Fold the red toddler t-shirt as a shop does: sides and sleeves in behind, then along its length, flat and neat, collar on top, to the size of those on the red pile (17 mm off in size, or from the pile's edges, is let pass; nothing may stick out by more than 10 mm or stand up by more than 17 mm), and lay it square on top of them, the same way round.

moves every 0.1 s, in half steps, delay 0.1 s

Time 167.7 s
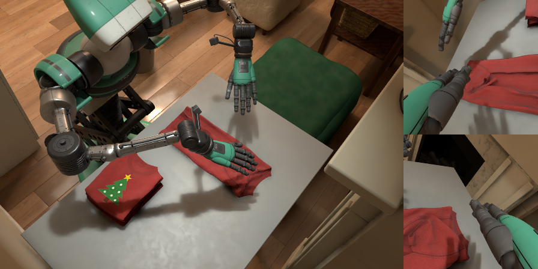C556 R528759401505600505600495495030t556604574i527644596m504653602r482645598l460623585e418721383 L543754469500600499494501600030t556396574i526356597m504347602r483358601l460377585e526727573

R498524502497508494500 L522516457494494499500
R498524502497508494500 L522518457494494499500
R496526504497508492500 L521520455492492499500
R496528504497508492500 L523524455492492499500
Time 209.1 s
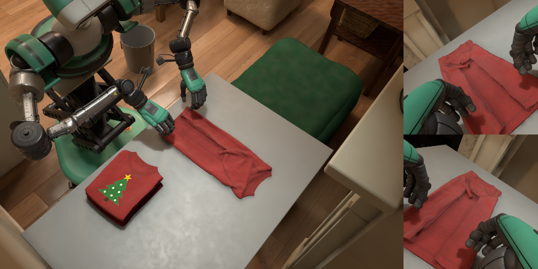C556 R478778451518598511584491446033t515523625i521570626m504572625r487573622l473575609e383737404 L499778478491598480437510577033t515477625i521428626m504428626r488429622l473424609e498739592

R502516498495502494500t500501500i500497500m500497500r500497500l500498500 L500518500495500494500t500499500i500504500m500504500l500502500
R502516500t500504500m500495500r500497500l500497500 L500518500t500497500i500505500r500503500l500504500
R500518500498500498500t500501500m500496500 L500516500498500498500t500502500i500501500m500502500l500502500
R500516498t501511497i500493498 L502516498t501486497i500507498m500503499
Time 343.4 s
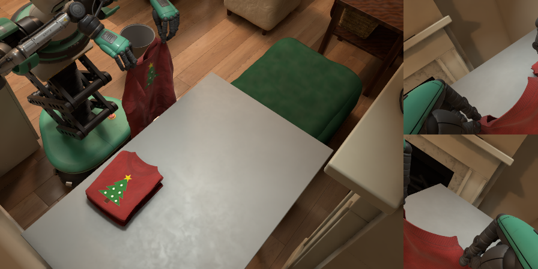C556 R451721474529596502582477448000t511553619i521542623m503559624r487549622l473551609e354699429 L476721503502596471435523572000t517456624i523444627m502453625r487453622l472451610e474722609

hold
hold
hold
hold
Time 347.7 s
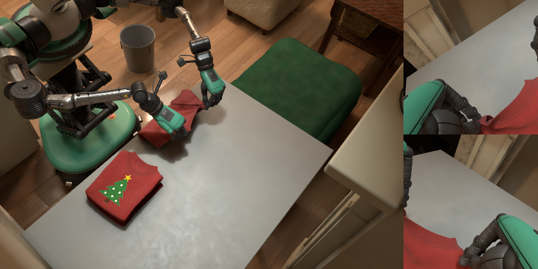C556 R493771439514598516585496447000t511553619i521542623m503559624r487549622l473551609e381724433 L518771469487598484433504574000t517456624i523444627m502453625r487453622l472451610e479739574

R524524479500500502500 L524526479
R515514488 L515514486
L506506495
hold
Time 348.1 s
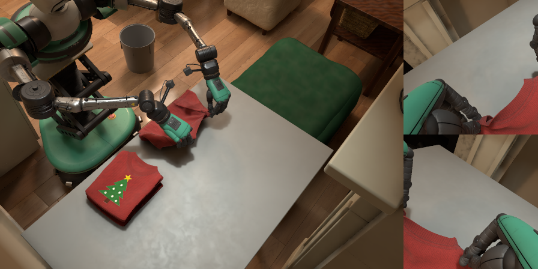C556 R497776436513598516585498447000t511553619i521542623m503559624r487549622l473551609e384727435 L522776465486598485433502575000t517456624i523444627m502453625r487453622l472451610e479740569

hold
hold
hold
hold
hold
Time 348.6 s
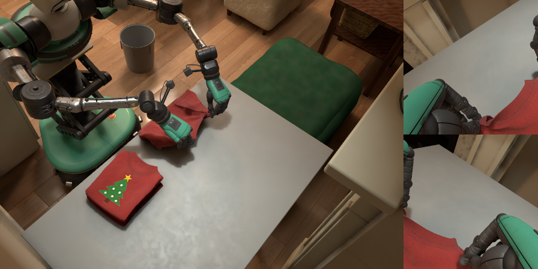C556 R497776436513598516585497447000t511553619i521542623m503559624r487549622l473551609e384727435 L522776465487598485433503574000t517456624i523444627m502453625r487453622l472451610e479740569

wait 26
Lm503510494
hold
hold
hold
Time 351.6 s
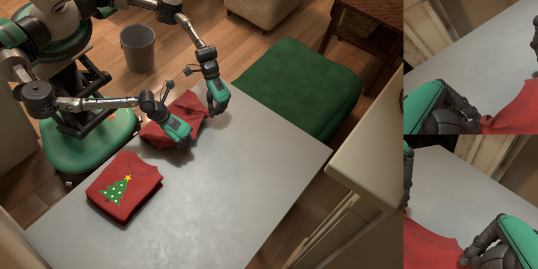C556 R497775436513598516585497447000t511553619i521542623m503559624r487549622l473551609e384727435 L522776465487598484433503574000t517455624i524444627m503452626r487453622l472451610e479740569

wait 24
B501500500
B504500500
B508500500
B512500500
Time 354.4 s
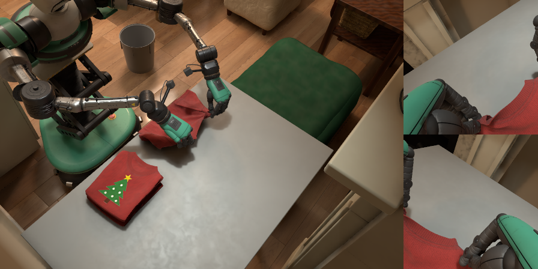C556 R498775435514598516585497447000t511553619i521542623m503559624r487549622l473551609e385727434 L523775464487598484433503574000t517455624i524444627m503452626r487453622l472451610e480740568

R502502498 B516500500
B520500500
B523500501
B526500501
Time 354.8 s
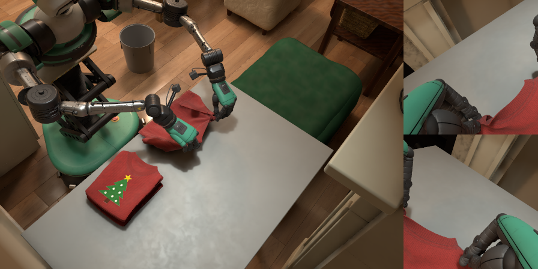C556 R504775431513598516585497447000t511553619i521542623m503559624r487549622l473551609e392727430 L529775460487598484433503574000t517455624i524444627m503452626r487453622l472451610e486740563

B529500500
B531500500
B533500500
B534500500
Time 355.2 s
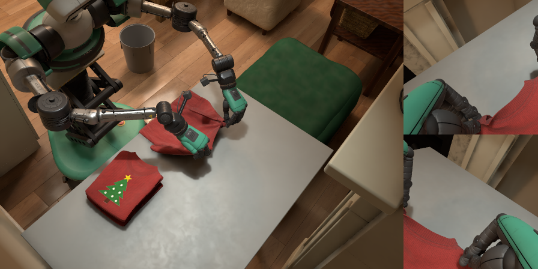C556 R514776423513598516585497447000t511553619i521542623m503559624r487549622l473551609e402727422 L539776453487598484433503574000t517455624i524444627m503452626r487453622l472451610e496740556

B536500500
B536500500
B537500500
B536500500
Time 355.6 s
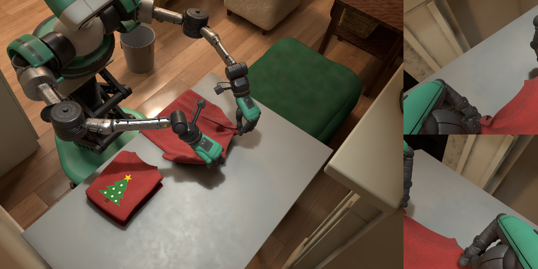C556 R526776414513598516585497447000t511553619i521542623m503559624r487549622l473551609e413727413 L551776444487598484433503574000t517455624i524444627m503452626r487453622l472451610e507740547

B536500500
B534500500
B532500500
B530500500
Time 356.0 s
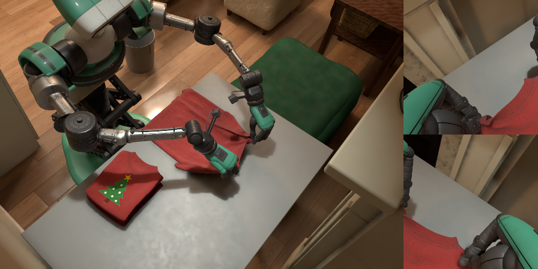C556 R539776405513598516585497447000t511553619i521542623m503559624r487549622l473551609e425727405 L564776434487598485433503574000t517455624i524444627m503452626r487453622l472451610e519740539

B528499500
B525499500
B522500500
B518500500
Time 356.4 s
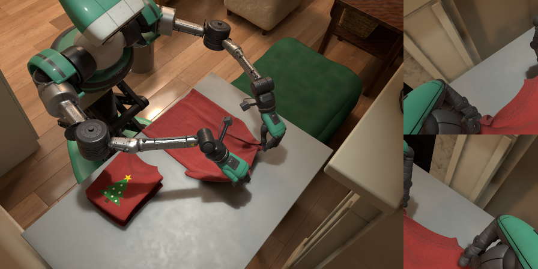C556 R546776399513598516585497447000t511553619i521542623m503559624r487549622l473551609e433727398 L571776429487598485433503574000t517455624i524444627m503452626r487453622l472451610e527740532

B514500500
B510500501
B507500500
hold
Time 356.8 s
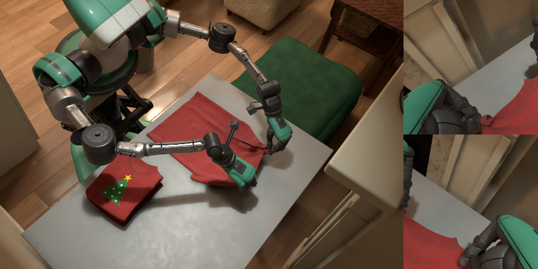C556 R550776397513598516585497447000t511553619i521542623m503559624r487549622l473551609e437727396 L575776426487598484433503574000t517455624i524444627m503452626r487453622l472451610e531740529

hold
hold
hold
hold
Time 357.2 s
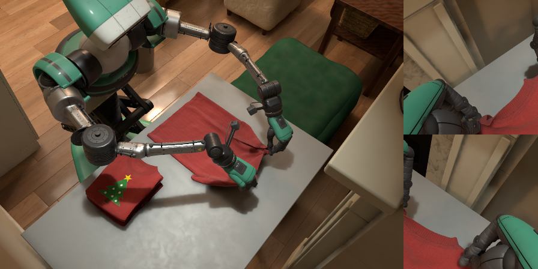C556 R549775397513598516585497447000t511553619i521542623m503559624r487549622l473551609e437727395 L574775426487598484433503574000t517455624i524444627m503452626r487453622l472451610e531740529

hold
hold
hold
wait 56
R502506498 L502506498
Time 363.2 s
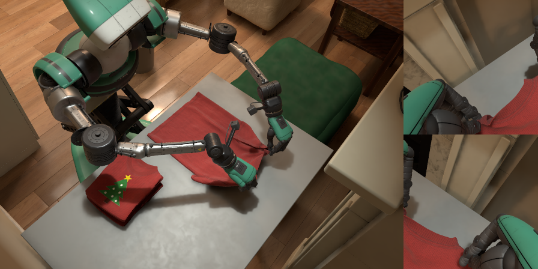C556 R550776396513598516585497447000t511553619i521542623m503559624r487549622l473551609e437727395 L575776426487598484433503574000t517455624i524444627m503452626r487453622l472451610e531740529

R503512494500502500500 L506512497
R507518491 L510518495500500502500
R509520491500502502500 L512520495
R509524491 L511522493
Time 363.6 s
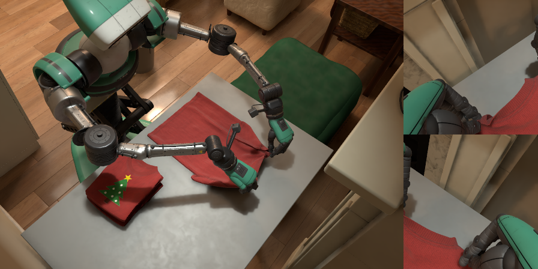C556 R551779395513598516584498446000t511553619i521542623m503559624r487549622l473551609e438728397 L576779425486598485433502574000t517455624i524444627m503452626r487453622l472451610e530741527

R509524491 L509524493502500500500
R509524489502500500500 L509524493502500502500
R509524489 L511526493
R509524491502500502500 L511524493500500502500
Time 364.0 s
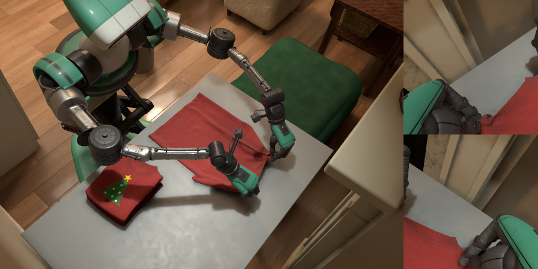C556 R553784393512598517584499446000t511553619i521542623m503559624r487549622l473551609e441732398 L578784423485598486433501574000t517455624i524444627m503452626r487453622l472451610e529743523

R509520493 L509522493
R507518493 L507518493
R505516493500500500500 L508516495502500500500
R504510496
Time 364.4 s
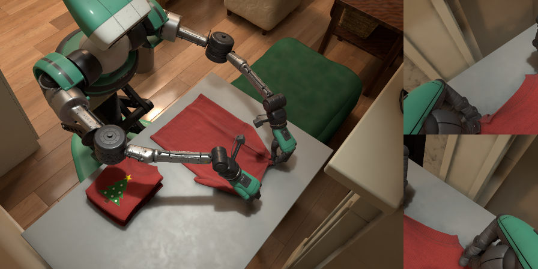C556 R554788391511598518584500446000t511553619i521542623m503559624r487549622l473551609e443734401 L580788422484598486433500575000t517455624i524444627m503452626r487453622l472451610e528744520

L502504500
hold
hold
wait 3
R500498500t507515492i498491495m501495498r500502500l499502500 L502498498t502471484i496522490m501507495r500498500l499498500
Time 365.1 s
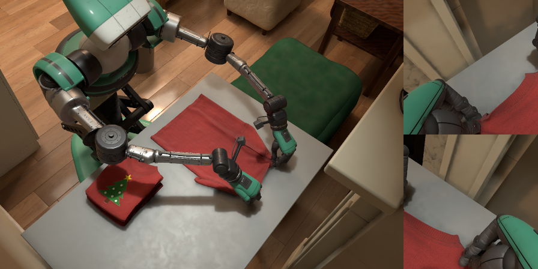C556 R555789391511598518584500446000t511553619i521542623m503559624r487549622l473551609e443735401 L580789422484598486433500575000t517455624i524444627m503452626r487453622l472451610e528744519

R502498498t505498500i500504500m501501500r500508500l499506500 L504498498498498498500t500491494i497508496m501496498r500489501l498491501
Rt504479505i500520503m500507501r500515500l499514501 L504498496t499513500i498493498m500484500r500486500l499484501
R502498498498500498500t503473505i502523503m500509501l500513500 L504500498498500496500t498520501i499489499m501486500r500486500l500484500
R504498498496500496500t504474506i501518503r501509500l500509500 L504498498498500496500t498523501i499488498m501485500r501493499
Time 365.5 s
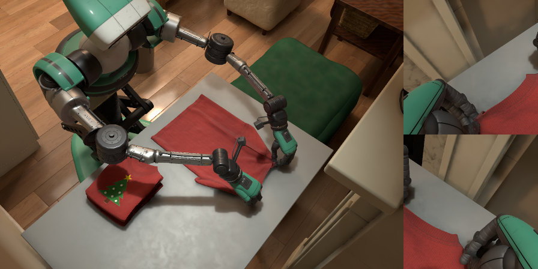C556 R555789391512598517584499446014t514534623i522560625m504566625r487563622l472564609e444735401 L582789421486598485433502574016t515468624i521435626m504438625r487438622l471435610e528744519

Ri500513502r500506500l501507499 L502498498498500496500t499513501i500493499m501492500r500492500l501494499
R504500498498500496500i499505500 L502500498498500496500t500504500i500499499m500496500l501496499
R504500498498500496500t500499500i499504500r500503500 L504500498498500496500t500499500r500496500
R504500498498500496500 L504500498498500496500
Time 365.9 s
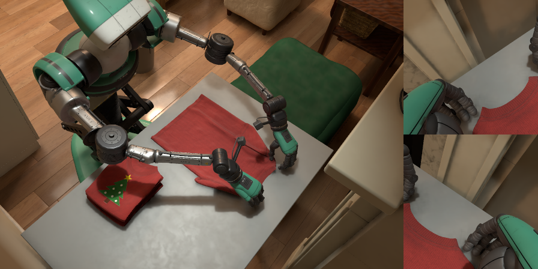C556 R556789390514598515584496446027t515526625i521567625m504568625r487568622l473570609e443735401 L582789421488598483433504574029t515475624i521432625m504432625r487432622l472430609e528744519

R502498498498500496500 L504498498496500496500t500499500
R502498498498500496500 L502498498
R504498498 L502498498498500498500
R502498498498500498500 L502498498
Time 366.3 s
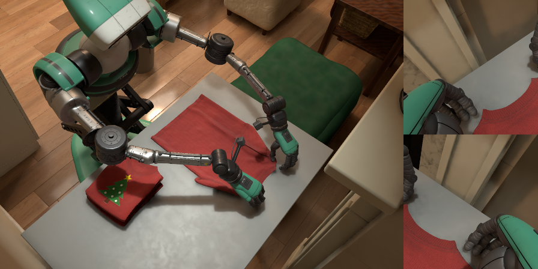C556 R557789389516598514584493447027t515526624i521568625m504568625r488569622l473570609e443735401 L583789420490598481433507574028t515475624i521432625m504432625r488432622l472430609e528745520

hold
hold
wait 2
R500500500
R504496496498500496500 L504496498496500496500
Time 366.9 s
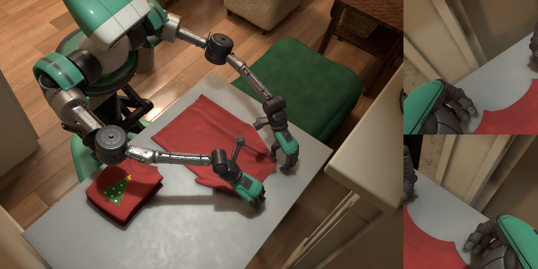C556 R557788389517598513584493447027t515526624i521568625m504568625r488569622l473570609e443735401 L583789420490598481433507574028t515475624i521432625m504432625r488432622l472430609e528745519

R513490489493500491500 L513490491491500491500
R515482486491500489500 L515482490491502489500
R507476491491500493500e498484498 L507474493495502490500
R498470498494498497500e493478493 L502468500497502494500
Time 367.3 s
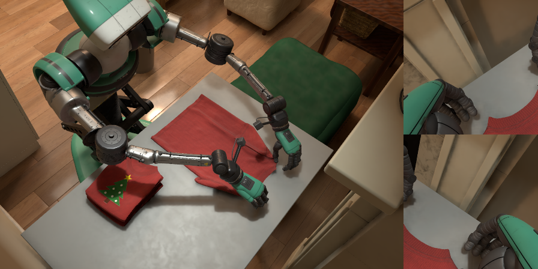C556 R559786387522597508584485447027t515526624i521568625m504568625r488569622l473570609e443734401 L586786418496597477435515574027t515475624i521432625m504432625r488432622l472430609e528745520

R494460503496496498500 L496460504499504494500
R492456503496494500500 L495456509501506494500
R490452505494492501500 L493452509501506494500
R488452505494492503500 L493452511502506496500e508476515
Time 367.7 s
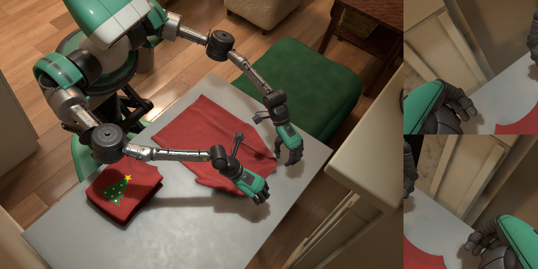C556 R558777387522597505586483451027t515526624i521568625m504568625r488569622l473570609e441729399 L585777419499597477438518576027t515474624i521432625m504432625r488432622l472430609e529742523

R485454506494492503500 L491452511502508496500
R483452508496492502500 L489454513504510496500
R479456506496492502500 L488456519504510496500
R477456509496490502500 L484456522504510496500
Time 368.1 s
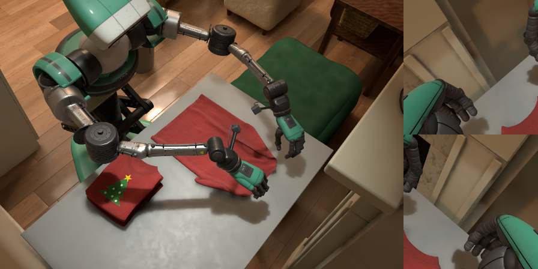C556 R554768388520598503588483456027t515526624i521568625m504568625r488569622l473570609e437725396 L583768422501598479443518580027t515474624i521432625m504432625r488432622l472430609e530738526

R473458511494490503500 L483456526504510496500
R469456513496490502500e474470485 L481456526504510498500
R465458514496490504500e470472485 L479458530504510498500
R462460516496488504500 L477460533504510498500
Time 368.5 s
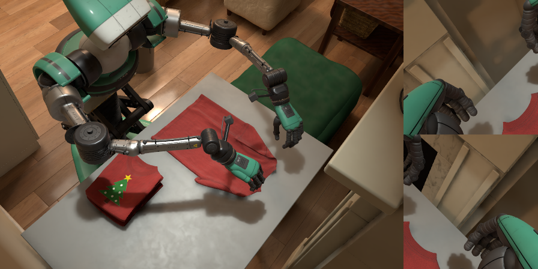C556 R548760391518598501592483463027t515526624i521568625m504568625r488569622l473570609e432720393 L579760428502598481449517584027t515474624i521432625m504432625r488432622l472430609e532735532

R460464516496488504500 L478462535504510498500
R460466516496490504500 L476466537506510497500
R460468516496490504500 L476470537506510497500
R460470518498490504500 L476472537504510498500
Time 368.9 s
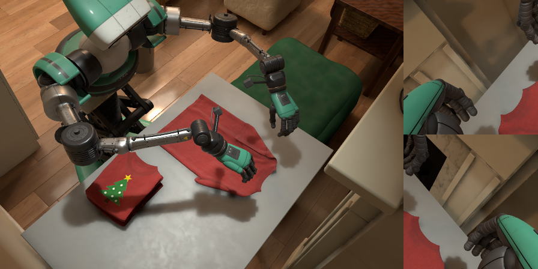C556 R540753394516599500594485471027t515526624i521568625m504568625r488569622l473570609e425717390 L575753435503599484456516588027t515474624i521432625m504432625r488432622l472430609e532733539

R460476518498490504500 L476474535504510500500e501486532
R462478516498490504500 L478476535504510500500
R462480516498490504500e471486491 L478478535504510500500
R462480516498490504500 L478480535504510500500
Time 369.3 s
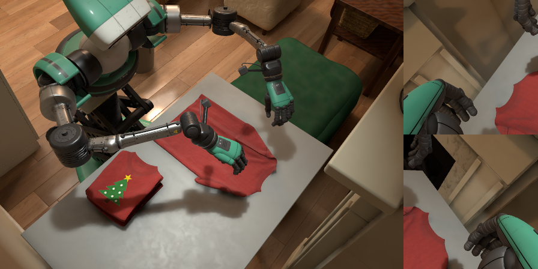C556 R532748397513599499597487478027t515526624i521568625m504568625r488569622l473570609e419715387 L570748442503599486462514591027t515474624i521432625m504432625r488432622l472430609e532731546

R462482516498492504500 L478482535506510499500
R471486511500494504500 L483488528
R485494506 L489494513502504502500
hold
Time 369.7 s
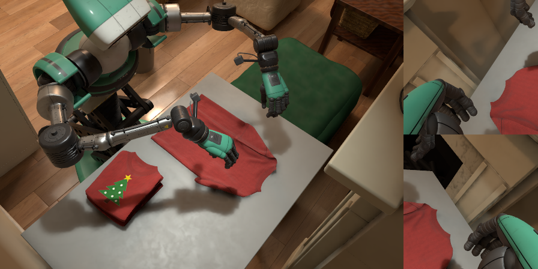C556 R526745400511599500598489482027t515526624i521568625m504568625r488569622l473570609e415714386 L566745448503599489466511594027t515474624i521432625m504432625r488432622l472430609e532731550

L500500498
hold
R500498502500496500500t500502500i500499500r500498500l500498500 L502498502500502498500
R498498502498490500500t500508498i500496499m500499499 L505500508500508498500
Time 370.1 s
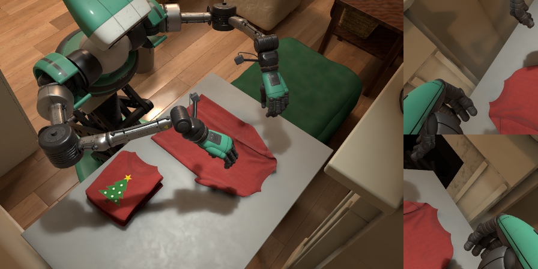C556 R526745400511599500598489484026t515527624i521567625m504568625r488568622l473569609e415714386 L567746448503599489468511594027t515474624i521432625m504432625r488432622l472430609e532731550

R496500502498484500500t500503500i500499500m500500501r500498500 L507502509502512498500
R494502501498482500500t500507498i500497499m500498500 L507504511502514500500
R494504501496480502500t501511497i500494499m500497499 L505502510502516500500
R494504501496480502500t500497501i500500501m500498500 L507504511502516498500
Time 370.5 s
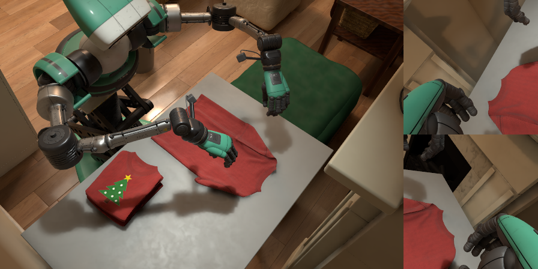C556 R525746400510599499599490495015t515535622i521563624m504566625r488566622l473568609e414716385 L568746450502599490477510597027t515474624i521432625m504432625r488432622l472430609e532731550

R494504503498480500500i500502501 L507504509504516498500
R494506503498480500500 L507506511504516498500
R494510501496478502500 L505504510504518498500
R494512501496476502500 L505506512502520498500
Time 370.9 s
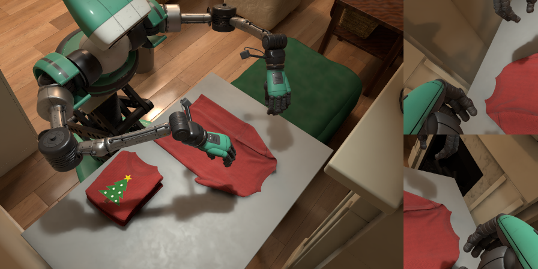C556 R524748400509600498599491510022t515529625i521565625m504565625r488566622l473568609e414718385 L569747452503600492489509599027t515474624i521432625m504432625r488432622l472430609e532732549

R496514500496476500500t500499500e498508498 L505506512502520498500
R496516500496476500500 L505508512504520498500
R494516501496474502500 L505508510504522498500
R494520503496472502500 L505510510504522498500
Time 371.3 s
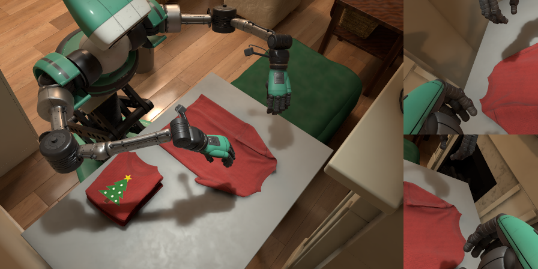C556 R523751400509600497596492528022t515528624i521565625m504565625r488566622l473568609e415720385 L570749454503600493504507600027t515474624i521432625m504432625r488432622l472430609e532733548

R494524503496472502500 L503512508504522500500
R496524502496472500500 L501512508504522498500
R496526502496472502500 L501510506504524498500
R496528502496472502500 L498510504504524498500
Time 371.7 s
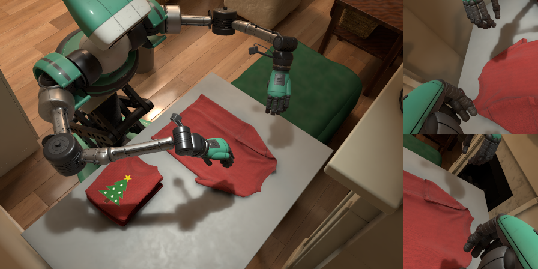C556 R522756401508600496588495547022t515528624i521565625m504565625r488566622l473568609e416724385 L571751456504600495520504598027t515474624i521432625m504432625r488432622l472430609e532733545

R496528500496472502500 L496512504504524498500
R496530500496472500500 L496514504502522498500e501496490
R498530500496472500500 L496512502502522498500
R498530502496472502500 L494512505502522498500
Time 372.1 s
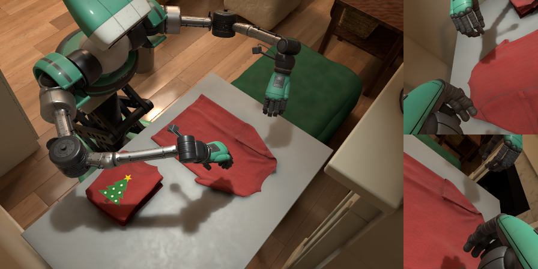C556 R522762401508600495577497563022t515528624i521565625m504565625r488566622l473568609e419728385 L571754456505600496536502593027t515474624i521432625m504432625r488432622l472430609e532733542

R498530502496474502500e517508506 L492514505500522498500
R498530500496476502500 L490514505500520500500
R498528500496476500500 L490514505500518500500
R498528500498478500500 L488514505502518498500
